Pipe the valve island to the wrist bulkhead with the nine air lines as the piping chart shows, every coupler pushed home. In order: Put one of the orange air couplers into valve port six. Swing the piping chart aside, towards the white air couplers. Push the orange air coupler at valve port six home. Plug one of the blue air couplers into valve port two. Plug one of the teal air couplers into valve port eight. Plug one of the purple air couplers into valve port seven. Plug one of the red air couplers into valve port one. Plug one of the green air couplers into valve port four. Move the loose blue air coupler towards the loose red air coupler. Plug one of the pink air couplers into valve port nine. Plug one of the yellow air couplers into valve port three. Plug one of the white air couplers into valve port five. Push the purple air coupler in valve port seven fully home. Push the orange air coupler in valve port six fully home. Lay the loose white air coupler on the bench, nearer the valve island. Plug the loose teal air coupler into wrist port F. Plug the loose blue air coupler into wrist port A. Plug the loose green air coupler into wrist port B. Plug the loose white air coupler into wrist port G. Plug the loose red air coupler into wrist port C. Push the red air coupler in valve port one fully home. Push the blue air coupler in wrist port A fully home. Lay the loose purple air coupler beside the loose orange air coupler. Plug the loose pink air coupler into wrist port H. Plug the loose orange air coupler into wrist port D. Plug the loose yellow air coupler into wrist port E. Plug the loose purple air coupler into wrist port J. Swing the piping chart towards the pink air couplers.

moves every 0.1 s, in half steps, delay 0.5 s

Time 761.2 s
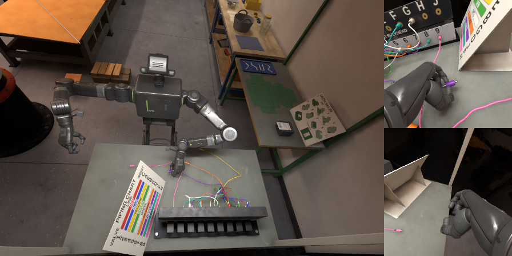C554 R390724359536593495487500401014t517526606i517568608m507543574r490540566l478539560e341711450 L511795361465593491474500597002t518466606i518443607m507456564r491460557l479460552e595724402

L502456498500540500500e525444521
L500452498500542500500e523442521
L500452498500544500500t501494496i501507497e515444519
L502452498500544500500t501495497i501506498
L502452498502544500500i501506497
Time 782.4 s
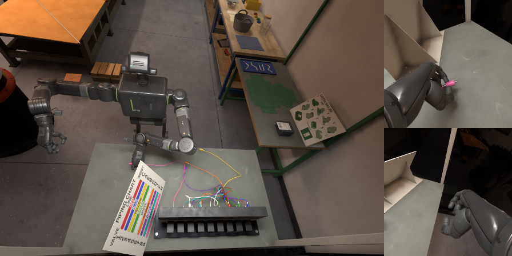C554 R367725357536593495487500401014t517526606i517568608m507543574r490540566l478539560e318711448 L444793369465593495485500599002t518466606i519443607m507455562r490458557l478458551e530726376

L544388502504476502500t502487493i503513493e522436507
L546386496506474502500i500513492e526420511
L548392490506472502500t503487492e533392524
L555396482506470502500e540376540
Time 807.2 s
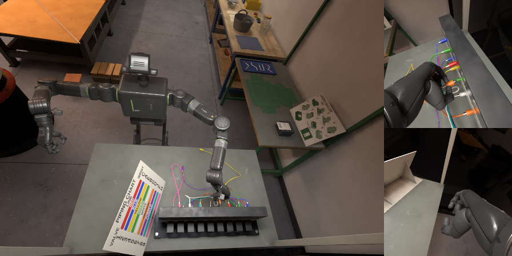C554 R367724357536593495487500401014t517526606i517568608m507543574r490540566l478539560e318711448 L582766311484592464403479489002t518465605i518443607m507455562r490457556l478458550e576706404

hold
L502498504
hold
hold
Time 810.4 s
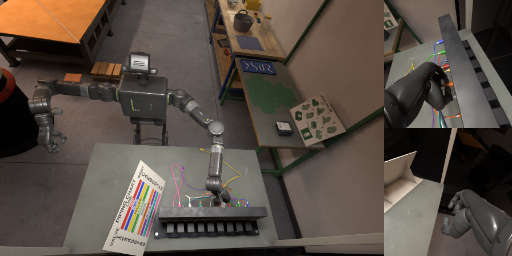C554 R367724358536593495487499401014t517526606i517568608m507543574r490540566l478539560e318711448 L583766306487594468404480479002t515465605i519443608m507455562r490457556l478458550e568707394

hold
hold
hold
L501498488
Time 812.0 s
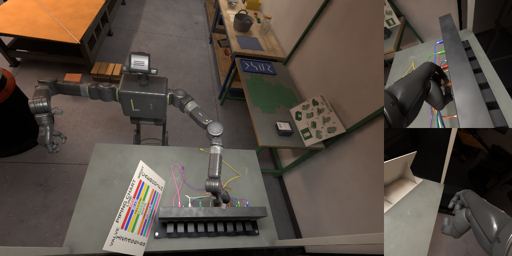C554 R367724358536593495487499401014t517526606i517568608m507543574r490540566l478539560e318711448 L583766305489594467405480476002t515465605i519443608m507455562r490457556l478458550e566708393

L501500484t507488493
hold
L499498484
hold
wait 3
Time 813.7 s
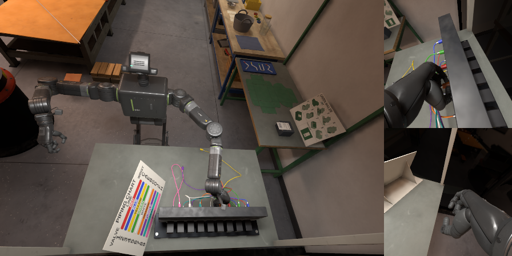C554 R367724358536593495487499401014t517526606i517568608m507543574r490540566l478539560e318711448 L582766304489594467405480476002t517466606i519443607m507455562r490457556l478458550e565708392

hold
hold
hold
L501500488500506500500
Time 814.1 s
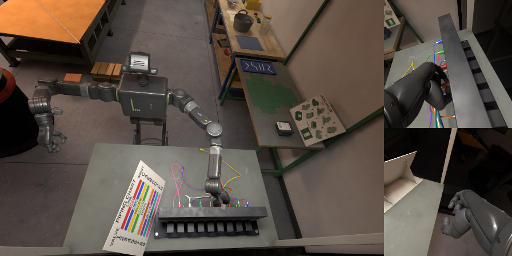C554 R367724358536593495487499401014t517526606i517568608m507543574r490540566l478539560e318711448 L582766304489594467405480476002t517466606i519443607m507455562r490457556l478458550e565708392

L503500488500510500500
L502498490500512502500
L502498490500512502500
L500498490500510500500
L500498490500508500500
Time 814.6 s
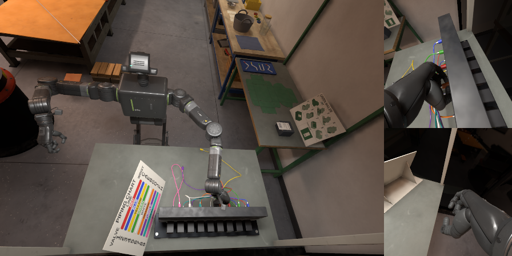C554 R367724358536593495487499401014t517526606i517568608m507543574r490540566l478539560e318711447 L582767304489594467405480476002t517466605i519443607m507455562r490457556l478458550e565708392

hold
hold
hold
hold
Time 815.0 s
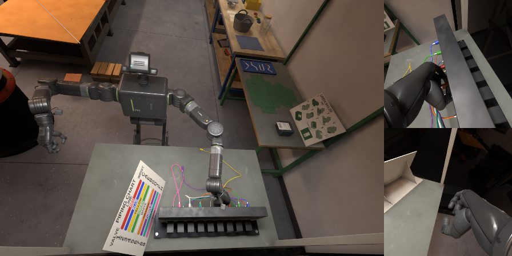C554 R367724358536593495487499401014t517526606i517568608m507543574r490540566l478539560e318711448 L583767304486594468403480484002t518466606i519443607m507455562r490457556l478458550e567708393

hold
L501498488498502500500
hold
L499498488500502500500
L499498488
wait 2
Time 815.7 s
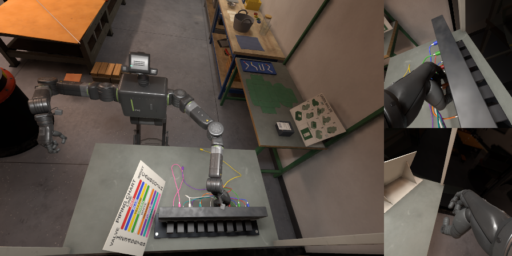C554 R367724358536593495487499401014t517526606i517568608m507543574r490540566l478539560e318711448 L583767304485594468403480486002t519466605i519443607m507455562r490457556l478458550e567708394

hold
hold
hold
hold
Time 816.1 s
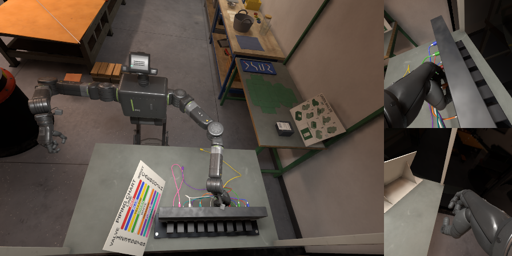C554 R367724358536593495487499401014t517526606i517568608m507543574r490540566l478539560e318711448 L583767303485594468403480487002t519466605i519443607m507455562r490457556l478458550e567708393

hold
L500498492500504500500
L500498498
L500498504500506500500
L500496508500506502500e513488515
L500496508500506502500
hold
Lt500487494
hold
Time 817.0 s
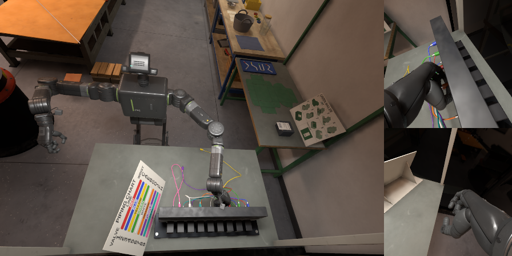C554 R367724357536593495487499401014t517526606i517568608m507543574r490540566l478539560e318711448 L583767303485594469403480489002t520466605i519443607m507455562r490457556l478458550e568708394

hold
L500496502t500494497i501507496
Lt501500500i500501500
L502496502t500501500i500499500
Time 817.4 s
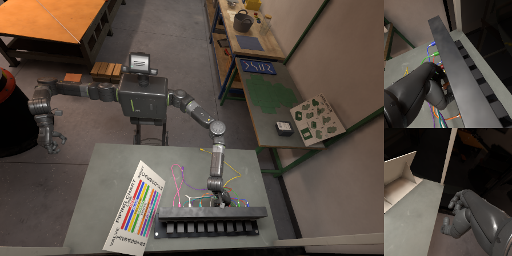C554 R367725357536593495487500401014t517526606i517568608m507543574r490540566l478539560e318711448 L583767304483593469402479492002t521466605i519443607m507455562r490457556l478458550e569707396

L502498500t500502500i500499500
L502498500t500503500i500498499
L502496502i500498499
L502490504t499507501i499492500m500501504r500502503l500502503
L502484508t498505501m500501506r500501503
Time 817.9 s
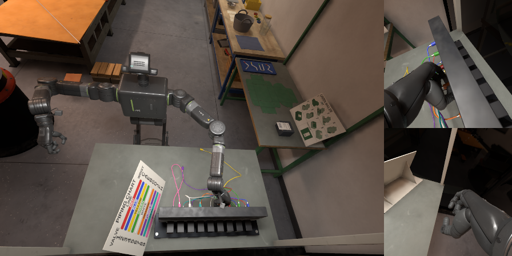C554 R367725357536593495487500401014t517526606i517568608m507543574r490540566l478539560e318711448 L583767304483594469403479492003t521466606i518442608m507455562r490457556l478458550e569707396

L503472516500502498500t497503500m500500506r500502507l500501504
L507462526500504498500m499500506r500501505l501501503
L504456546500512496500m499500506r500500504l501502503
L499456562500522492500r500500502l501502503
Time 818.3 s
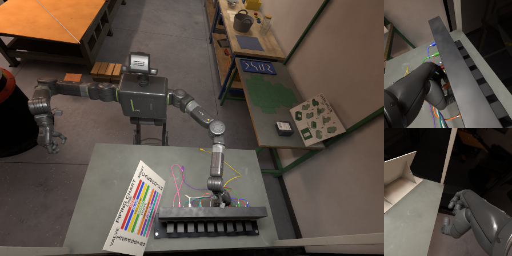C554 R367725357536593495487500401014t517526606i517568608m507543574r490540566l478539560e318711448 L583766304483594469403479492008t521470606i518439607m507455562r490457556l478458550e569707396

L495460574500530490500t499500500m500500502r500500502
L493464574500532490500l500500502
L493470562498528490500r500501501
L494478546498520492500
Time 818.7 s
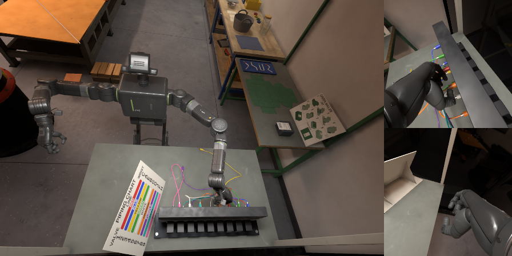C554 R367725357536593495487500401014t517526606i517568608m507543574r490540566l478539560e318711448 L583761307483594469402481494015t518474607i518433607m506456571r490459563l478460555e572705399

L497488524500512496500l500499501
hold
hold
hold
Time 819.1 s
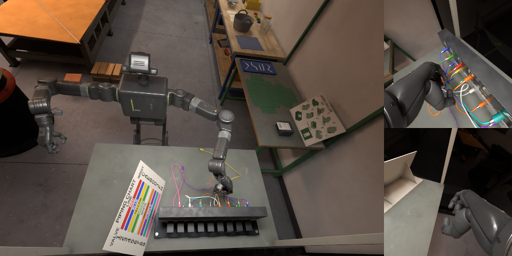C554 R367724357536593495487500401014t517526606i517568608m507543574r490540566l478539560e318711448 L582753321484595472402488513015t517474607i517433607m506456574r490459565l479462558e582702413

hold
L497504518500510500500
L496512538500520500500e520504549
L497518556498530500500
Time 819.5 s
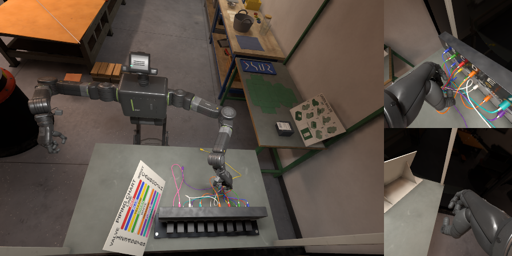C554 R367724357536593495487500401014t517526606i517568608m507543574r490540566l478539560e318711448 L582751326485595473403490520015t517474607i517433607m506456574r490460566l478461559e586703420

L495520564498536500500
L495522570498540498500
L495522570498540498500
L495524570498540500500
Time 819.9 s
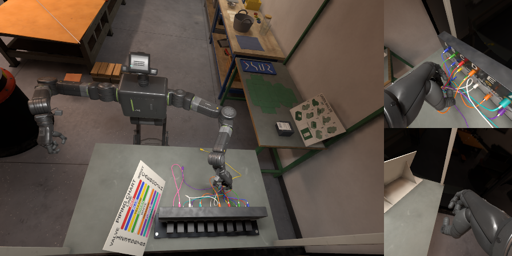C554 R367725357536593495487500401014t517526606i517568608m507543574r490540566l478539560e318711448 L581752327484595474403490524015t517474607i517433607m506456574r490460566l478461559e586703421

L493524568498540502500
L493524568498540500500
L493524568496540500500
L493524568498540500500
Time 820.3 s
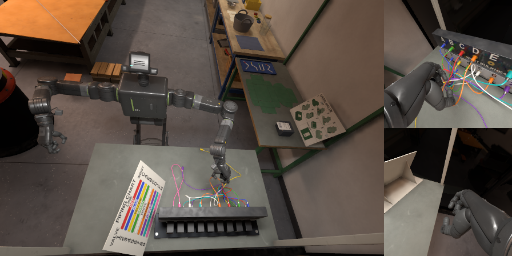C554 R367724357536593495487500401014t517526606i517568608m507543574r490540566l478539560e318711448 L580756340479595477412492547015t517474607i517433607m506456574r490460566l478461559e591706436

L495522568498540502500e488522586
L495522566498540500500e484526579
L493524566498540502500
L493524566498542500500
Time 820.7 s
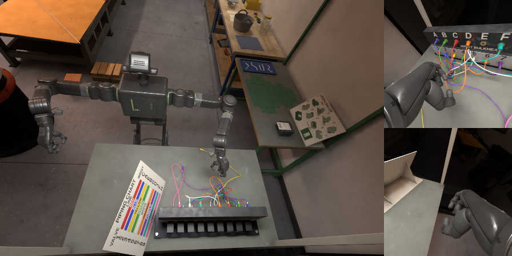C554 R367724357536593495487500401014t517526606i517568608m507543574r490540566l478539560e318711448 L579761354474595482428493569015t517474607i517433607m506456574r490460566l478461559e593711455

L493524566498542502500
L493524566498540502500
L493524566498540502500
L493524566498540500500e476520549
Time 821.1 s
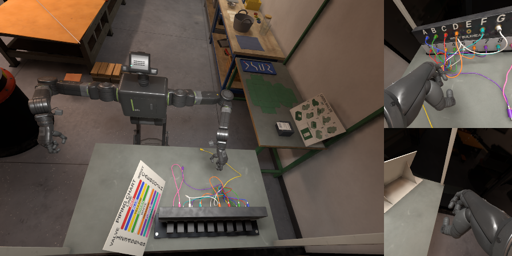C554 R367724358536593495487499401014t517526606i517568608m507543574r490540566l478539560e318711448 L578765368470594487449495586015t517474607i517433607m506456574r490460566l478461559e591715471

L493522566498540500500e476522543
L493524566498542502500e476524539
L493526564498542502500e478520533
L493530560498540502500e481520527
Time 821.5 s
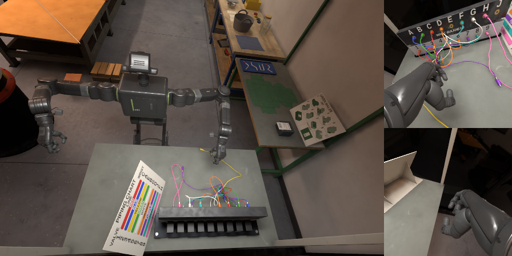C554 R367724358536593495487499401014t517526606i517568608m507543574r490540566l478539560e318711448 L576770382466594495474496596015t517474607i517433607m506456574r490460566l478461559e587717484

L493536556500540502500e485520519
L494546546500540502500
L496556536500540502500
L497560520500534502500
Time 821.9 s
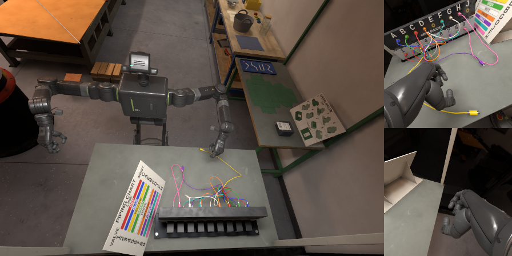C554 R367724358536593495487499401014t517526606i517568608m507543574r490540566l478539560e318711448 L575775395465594502501498600015t517474607i517433607m506456574r490460566l478461559e583721493

L500554506500526500500
L500532498500514500500
hold
hold
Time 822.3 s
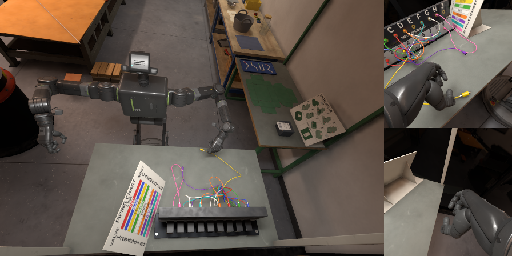C554 R367724358536593495487499401014t517526606i517568608m507543574r490540566l478539560e318710448 L573783406466593510528499596015t517474607i517433607m506456574r490460566l478461559e580725497

hold
hold
hold
L498500494
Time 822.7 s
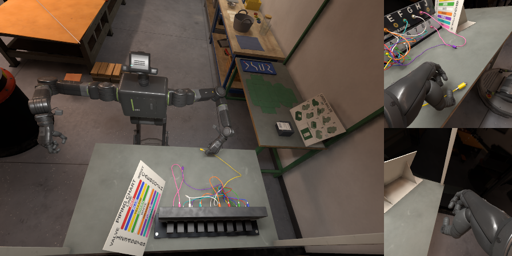C554 R367724357536593495487500401014t517526606i517568608m507543574r490540566l478539560e318710448 L573792408467593516542500591015t517474607i517433607m506456574r490460566l478461559e582726492

hold
hold
hold
L490510504500492500500
L479522511498484500500
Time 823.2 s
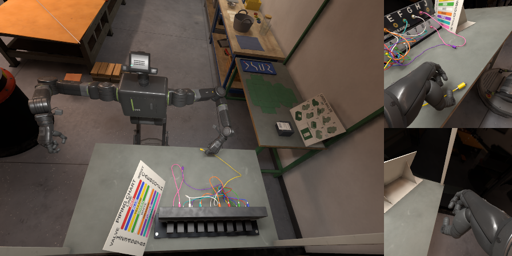C554 R367724358536593495487499401014t517526606i517568608m507543574r490540566l478539560e318710448 L573792408467593515542500591015t517474607i517433607m506456574r490460566l478461559e582726492

L471534517498478500500
L471540517500478500500
L479538511500484500500
L490532504e492512508
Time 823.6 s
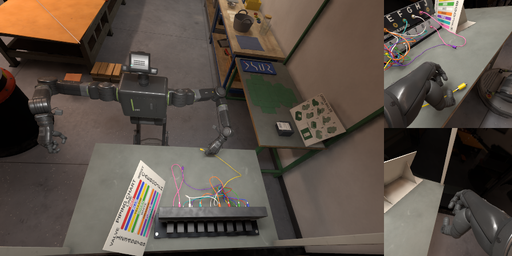C554 R367724358536593495487499401014t517526606i517568608m507543574r490540566l478539560e318710448 L573792408467593515542500591015t517474607i517433607m506456574r490460566l478461559e582726492

L496524498e496512502
L500516498e498508500
L500508498e500504498
Le498504502
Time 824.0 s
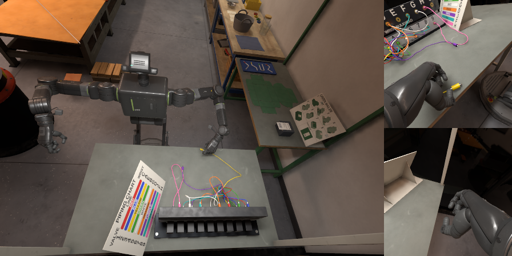C554 R367724358536593495487499401014t517526606i517568608m507543574r490540566l478539560e318710448 L568798411466593511530500595015t517474607i517433607m506456574r490460566l478461559e579727497

hold
hold
hold
L500500498
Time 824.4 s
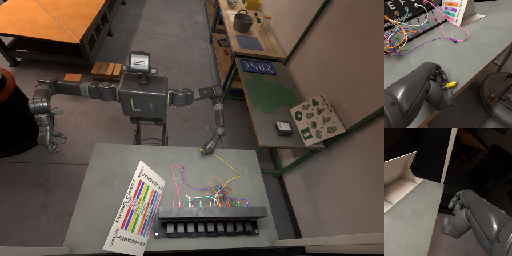C554 R367724357536593495487499401014t517526606i517568608m507543574r490540566l478539560e318710448 L567803411465593509527501596015t517474607i517433607m506456574r490460566l478461559e578729498

L500502498
hold
L500504498
hold
L500500498
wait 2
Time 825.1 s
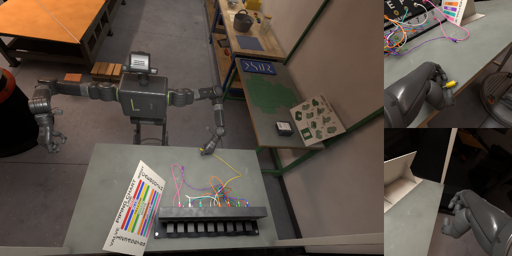C554 R367724358536593495487499401014t517526606i517568608m507543574r490540566l478539560e318711448 L567804411465593509527501596015t517474606i517433607m506456574r490460566l478461559e578730498

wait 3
Lt500498500i500502500
Lt500495500i500505500
hold
Li501505500
Lt500498500i501505500m500500501
Lt500498500i501505500
Lt500498500i500505500
Lt500498500i500502500
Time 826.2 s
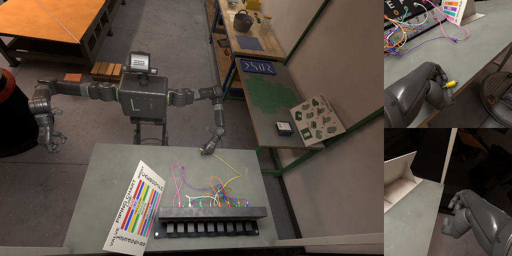C554 R367724358536593495487499401014t517526606i517568608m507543574r490540566l478539560e318711448 L567804411465593509527500596012t518472606i517435608m506456574r490460566l478461559e578729498

Lt500496498i500504497m500500499l501500499
Lt501490495i502510494m500500497r500500497l501500497
Lt501488493i502512492
L500496498t501492496i502508496m500500497r500500497l501500497
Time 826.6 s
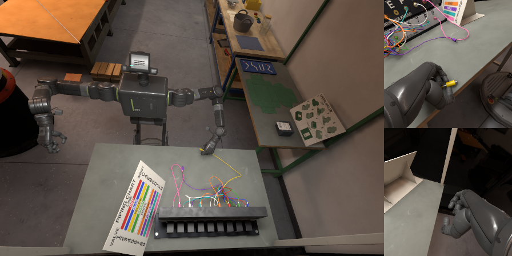C554 R367724358536593495487499401014t517526606i517568608m507543574r490540566l478539560e318711448 L567804411465593509527500596005t518468606i519441608m506457574r490460566l478461559e578730498

L500490498t501496498i501505498m500500497r500500497
L500480498m500500497r500500497l500500498
L500472498t500496498m500500497r500500497l500500498
L500464498m500500497r500500497l500500498
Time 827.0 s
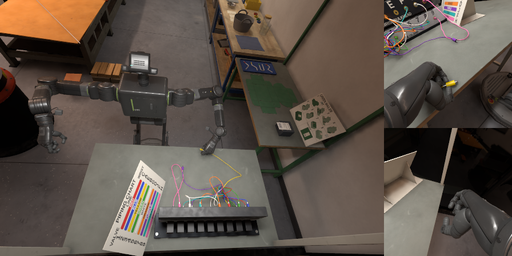C554 R367724358536593495487499401014t517526606i517568608m507543574r490540566l478539560e318711448 L567804411465593509527501596002t518467606i519443607m506457573r490460565l479461558e578730498

L500460498
L500470498m500500497r499499498l500499498
hold
hold
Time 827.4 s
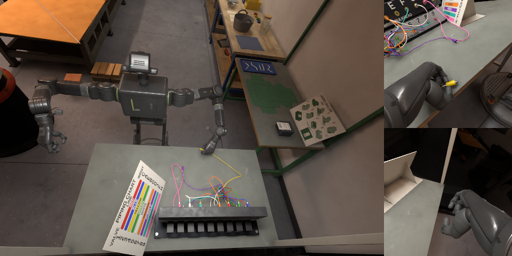C554 R367724358536593495487499401014t517526606i517568608m507543574r490540566l478539560e318711448 L567802411465593509527501596002t518466606i519443608m506456569r491460561l479461555e578729498

Lm500499498r500498499l500499499
hold
L500490498500496500500
L500472500502486500500
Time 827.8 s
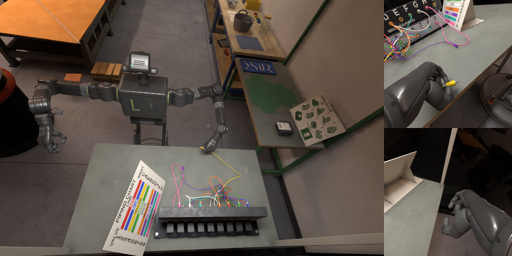C554 R367724358536593495487499401014t517526606i517568608m507543574r490540566l478539560e318711448 L567795411465593509527501596002t518466606i519443608m506456566r490460558l479460553e577726500

L500452498504474498500r500499499l500499500
L500440492504464498500e483472529
L499438478504460498500t500495497i501506496e489470522
L500446464504456500500t500493496i501508495e500470506
L500458450506458500500t501492495i502509494e517468485
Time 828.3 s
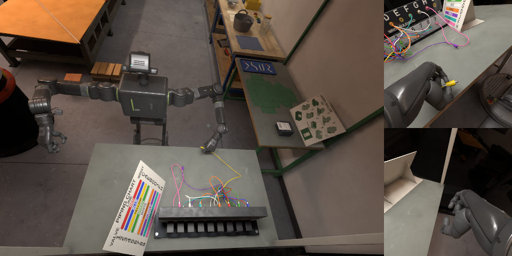C554 R367724358536593495487499401014t517526606i517568608m507543574r490540566l478539560e318711448 L567795411465593509526501596002t518466606i519443608m506455563r490458556l478459551e577726500

L501466438506458502500t501493496i502509495e528470467
L501472430506458502500t500494497i501507496e534480457
L499474428506456502500t500496498i501505497e534490451
L499478426504456500500e537498442
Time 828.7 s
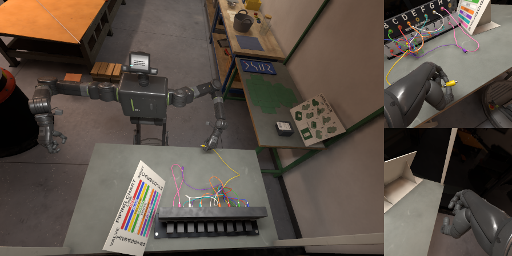C554 R367724358536593495487499401014t517526606i517568608m507543574r490540566l478539560e318711448 L567784409465594504505498600002t518466606i519443608m506455563r490457556l478458551e575721505

Re500500502 L499478424504456500500e535504434
L500478422504456502500
L502478422504456502500i501507497
L502478422504456502500i500506498
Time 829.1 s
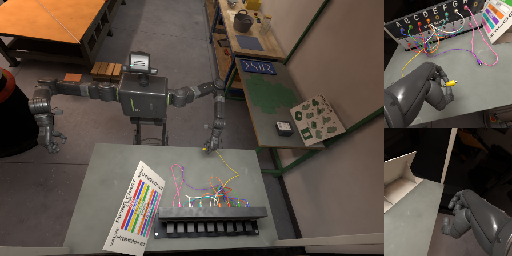C554 R367724357536593495487499401014t517526606i517568608m507543574r490540566l478539560e318711447 L567777398464593497477494597002t518466606i519443607m506455563r490457556l478458551e579715499

L500476422504456502500
L499478424504456504500i501506497
L499478424504456504500
L499478424504456504500
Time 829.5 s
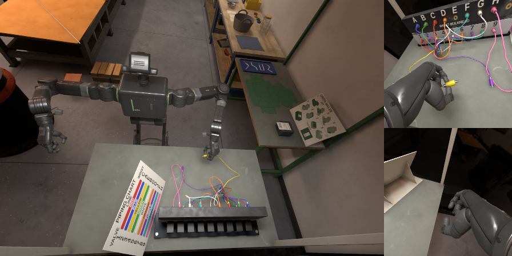C554 R367724358536593495487499401014t517526606i517568608m507543574r490540566l478539560e318711447 L567773384465593490450491586002t518466606i519442607m506455563r490457556l478458551e587715486

L498478422504456504500
L498478422502456504500
L498478422502458504500e491474395
Re500496504 L499478424502458504500e483470397
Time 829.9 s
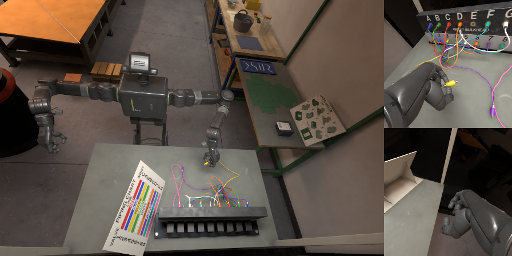C554 R367724358536593495487499401014t517526606i517568608m507543574r490540566l478539560e318711448 L567769368467593483427487568002t518466606i518442608m506455563r490457556l478458551e592714468

L500478422502458504500e475468399
L500482422502458504500
L498482418502458504500
L498488414500460504500
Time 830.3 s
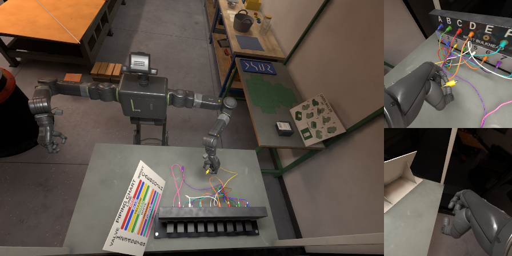C554 R367724357536593495487499401014t517526606i517568608m507543574r490540566l478539560e318711448 L567765353471592475411483543002t518466606i518442608m506455563r490457556l478458551e593710447

L500500412500464502500i501507496
L502514416500472502500t501494497i502508495
L501526426t501492496i502510494
L503534440500494500500t501491495i502511494
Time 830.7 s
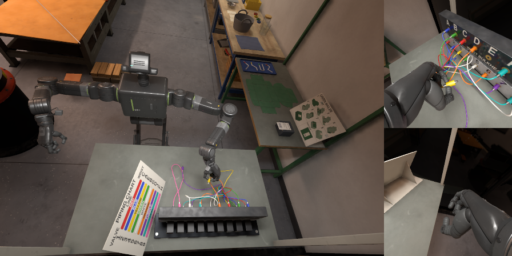C554 R367725357536593495487500401014t517526606i517568608m507543574r490540566l478539560e318711448 L567761338476592469403480516002t518466606i518442608m506455563r490457556l478458551e589704427

L504530456t501489494i502512493e470506461
L503520472t501487493i503513492
L503508488
Lt502486493i500514493
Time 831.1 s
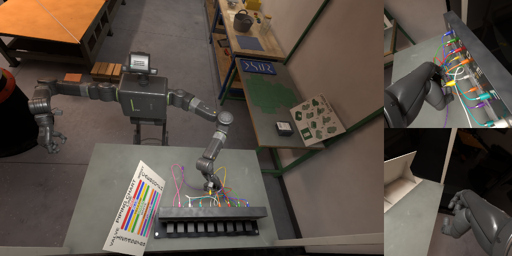C554 R367724357536593495487500401014t517526606i517568608m507543574r490540566l478539560e318711448 L567760321482592464403478492002t518466606i519442607m506455563r490457556l478458551e580703409

Lt502491496i502510496
Lt501494497i501507497
hold
L500498500
